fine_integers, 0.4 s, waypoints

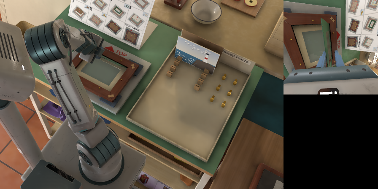R 459 264 145, 50 0 -87, 87 -1 50, 25. Base. Camera -280 -302 1319, 47 23 -85, 49 -87 4
45879,26435,14520,19392,19169,5177,2494,0,0,0

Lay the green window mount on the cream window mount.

45911,26368,14486,19397,19138,5180,6499,5,6,-3
